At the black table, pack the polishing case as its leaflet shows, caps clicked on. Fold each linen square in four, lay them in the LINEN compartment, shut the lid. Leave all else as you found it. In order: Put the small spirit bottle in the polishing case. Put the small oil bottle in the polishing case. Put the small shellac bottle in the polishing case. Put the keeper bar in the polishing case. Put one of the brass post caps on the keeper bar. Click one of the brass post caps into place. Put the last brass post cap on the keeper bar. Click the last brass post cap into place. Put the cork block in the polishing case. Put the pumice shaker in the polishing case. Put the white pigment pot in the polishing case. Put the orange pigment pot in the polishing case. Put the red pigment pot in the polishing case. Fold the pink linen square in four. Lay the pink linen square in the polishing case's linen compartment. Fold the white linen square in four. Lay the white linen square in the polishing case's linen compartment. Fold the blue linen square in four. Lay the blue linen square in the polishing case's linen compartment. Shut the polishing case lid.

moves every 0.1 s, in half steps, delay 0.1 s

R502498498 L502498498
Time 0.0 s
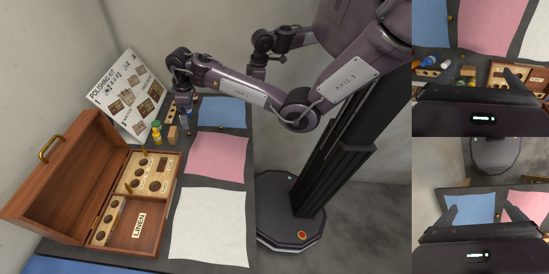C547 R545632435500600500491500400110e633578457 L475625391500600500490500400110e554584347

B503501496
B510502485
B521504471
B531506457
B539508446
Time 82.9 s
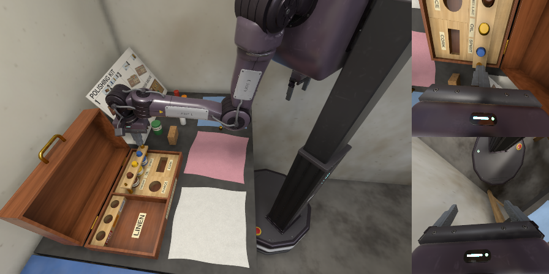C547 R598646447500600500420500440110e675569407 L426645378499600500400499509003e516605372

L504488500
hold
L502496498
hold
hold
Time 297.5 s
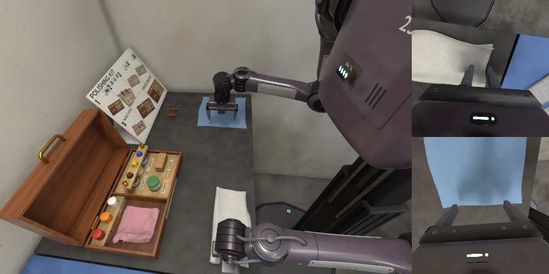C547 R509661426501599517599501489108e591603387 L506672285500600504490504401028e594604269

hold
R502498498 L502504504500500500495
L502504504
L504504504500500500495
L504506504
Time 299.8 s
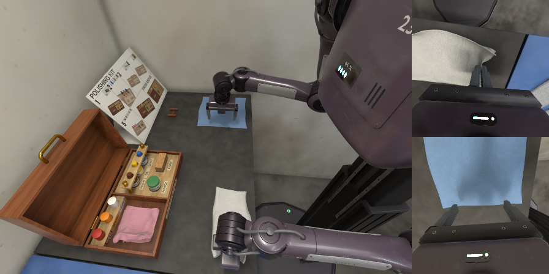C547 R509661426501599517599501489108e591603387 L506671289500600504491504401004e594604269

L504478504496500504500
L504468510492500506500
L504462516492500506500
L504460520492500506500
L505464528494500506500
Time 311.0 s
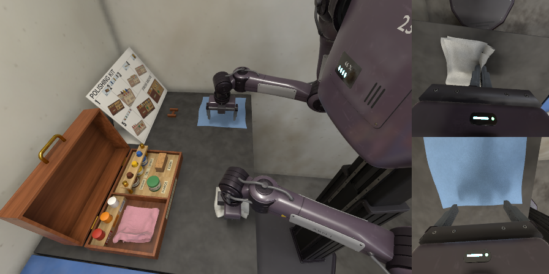C547 R509661426501599517599501489108e591603387 L511670320499600506489506401003e587605268

L500454504494500510500
L498444506492502512500
L496438502494504516500
L492436498498506518500
L488436494498508518500
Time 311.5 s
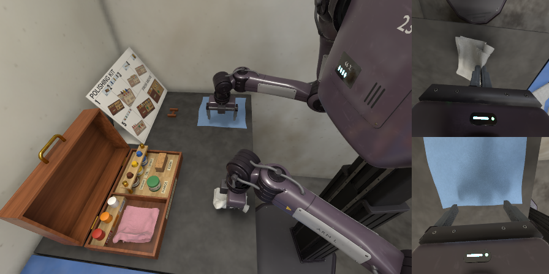C547 R509661426501599517599501489108e591603387 L510657321488599501487499401003e582605259

L484436492498510520500
L484442490500510518500
L486452492500510516500
L490464494500508512500
L494474494500504508500
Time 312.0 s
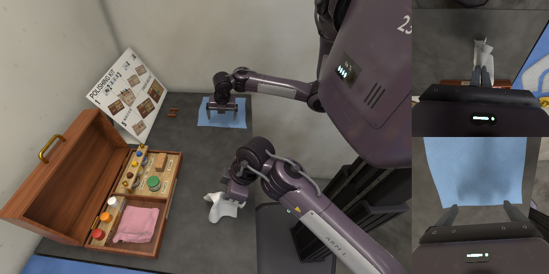C547 R509661426501599517599501489108e591603387 L505641319472596502478496402003e577602248

L498486496500502504500
hold
hold
hold
hold
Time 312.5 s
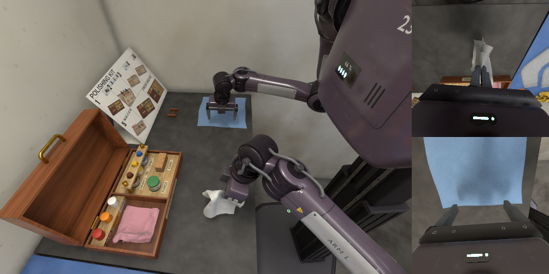C547 R509661426501599517599501489108e591603387 L505639319470595503477496403003e575602246

hold
hold
hold
hold
hold
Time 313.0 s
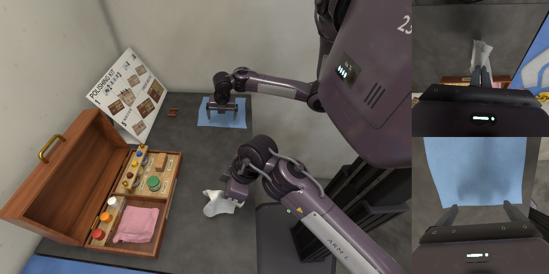C547 R509661426501599517599501489108e591603387 L505639319470595503477496403003e575602246

hold
hold
hold
hold
hold
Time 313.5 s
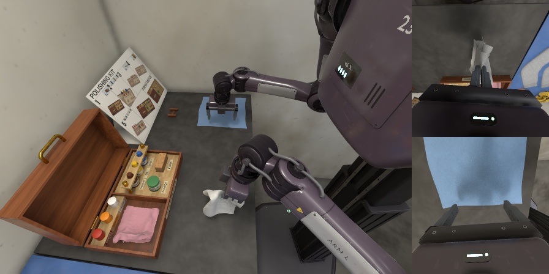C547 R509661426501599517599501489108e591603387 L505639319470595503477496403003e575602246

hold
hold
hold
hold
L494496498498506502500
L484492494494514502500
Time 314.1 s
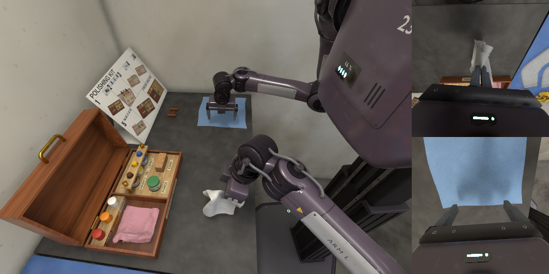C547 R509661426501599517599501489108e591603387 L505639319469595503477495403003e575602246

L472490491492522502500
L466488491492528502500
L464486491490530502500
L462486491488532502500
L462486489490532504500
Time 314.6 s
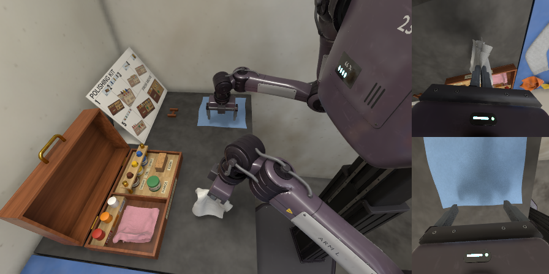C547 R509661426501599517599501489108e591603387 L494636316468595502452486414003e574604253

L462486489490530504500
L462484489490530502500
L462484489490532502500
L464486491490532504500
L462486491488530504500
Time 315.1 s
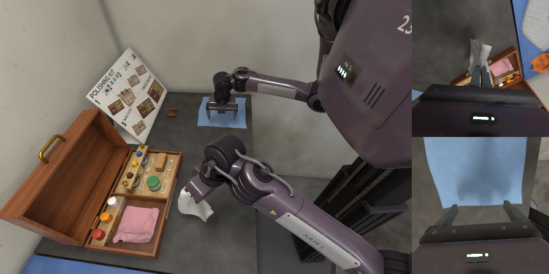C547 R509661426501599517599501489108e591603387 L484632314467594503431478431003e573605259

L460486489488530502500
L456484487490530502500
L456486489490530502500
L454490491490532502500
L452492491490532502500
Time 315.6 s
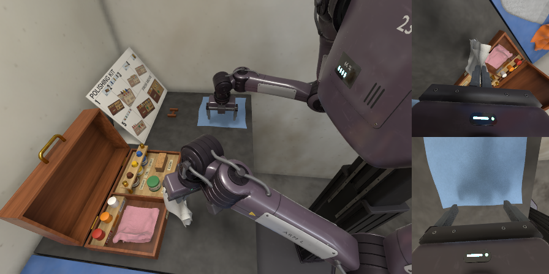C547 R509661426501599517599501489108e591603387 L472629312466594503415471457003e566604266

L450494491490530502500
L444496491488530502500
L438498493488530502500
L436498491490530502500
L436498493490532502500
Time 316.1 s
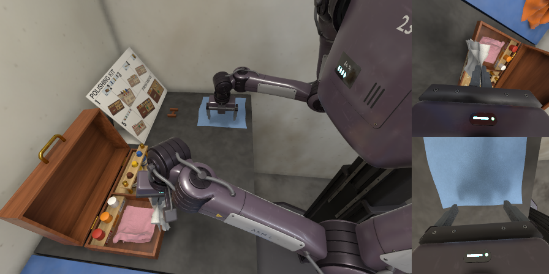C547 R509661426501599517599501489108e591603387 L456628310466594503407467487003e554601271

L436500493490532502500
L434502493490528502500
L432504497494518502500
L432508499
L428514503
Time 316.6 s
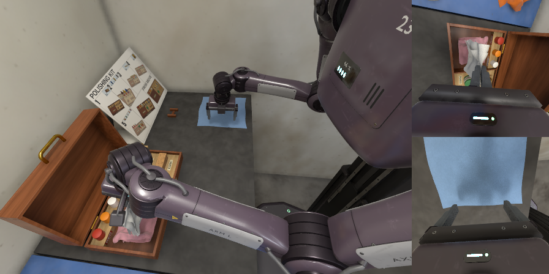C547 R509661426501599517599501489108e591603387 L437630309466594504407466512003e537593272

L428520505500500500500
L442522503
L460522503500500502500
L480522500
L494520498
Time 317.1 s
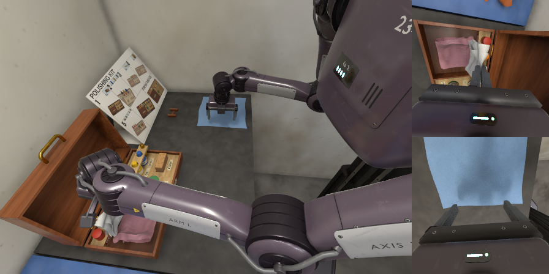C547 R509661426501599517599501489108e591603386 L421636311466594504407466512003e523580274

L500512498
L502502498
hold
hold
hold
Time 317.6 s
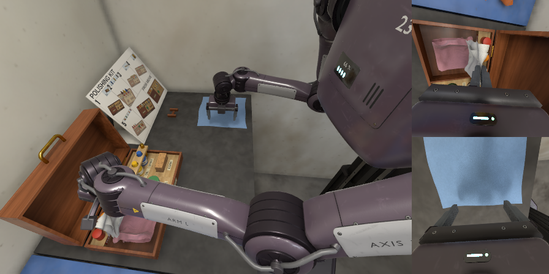C547 R509661426501599517599501489108e591603386 L420638311466594504407466512003e521579275

hold
hold
L504496496
hold
L504498498
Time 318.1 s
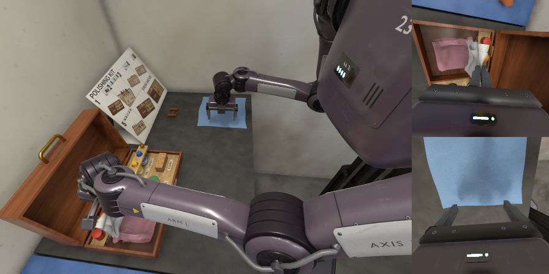C547 R509661426501599517599501489108e591603386 L420638310466594504407466512003e521579274

hold
hold
hold
hold
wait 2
L506504498
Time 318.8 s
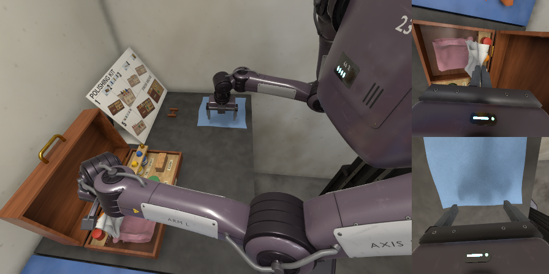C547 R509661426501599517599501489108e591603386 L420638311466594504407466512003e522579274

L508512496
L510520494498500500500
L512524494
L516526496500500502500
L520526496
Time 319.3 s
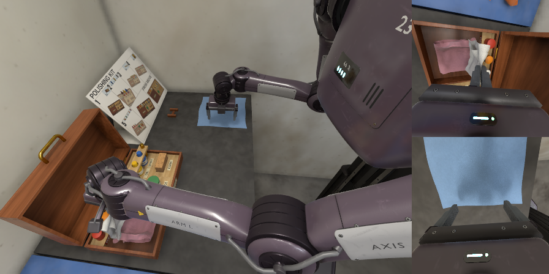C547 R509661426501599517599501489108e591603386 L422643310466594503407466512003e522580274

L522526496500500504500
L524528496500500504500
L524526496
L520518498500500502500
L514514498
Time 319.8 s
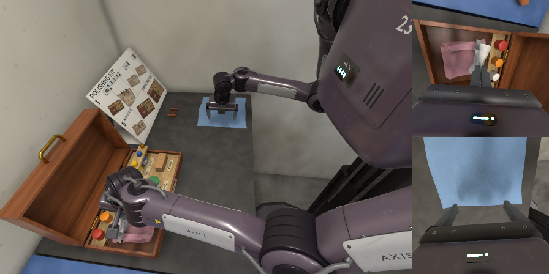C547 R509661426501599517599501489108e591603386 L427651309464593503408464512003e528586271

L510508498500500502500
L506504496
L504500498
hold
hold
hold
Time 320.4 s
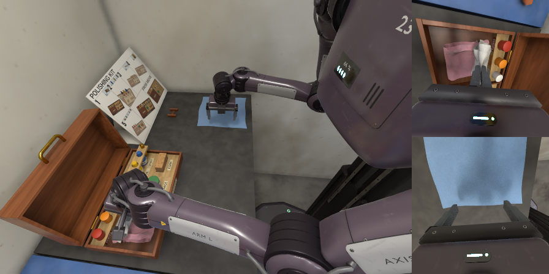C547 R509661426501599517599501489108e591603387 L429653309463593503408463512003e530587270

L498488498
L494478498
L490468498502500502500
L488462500
L486458498
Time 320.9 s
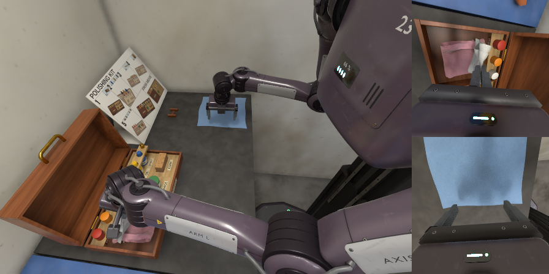C547 R509661426501599517599501489108e591603387 L426647309462592504408462512003e528586270

L486456500500502502500
L484456500
L482460500500500502500
L478460500502500504500
L478460500
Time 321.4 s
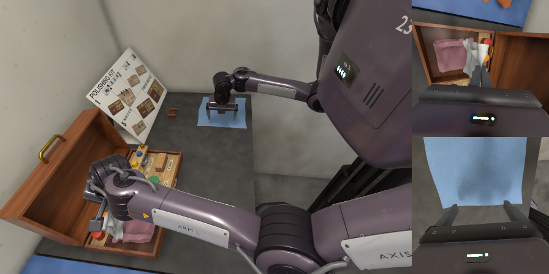C547 R509661426501599517599501489108e591603386 L421636310460592504409460512003e524582271

L476464500500500504500
L474466500
L470476499
L466484501500500502500
L468496503
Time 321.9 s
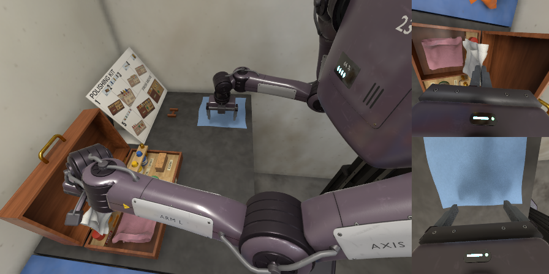C547 R509661426501599517599501489108e591603386 L413629310459591504410458512003e520577273

L476504500
L492516498
L510526496
L524530496
L532530495
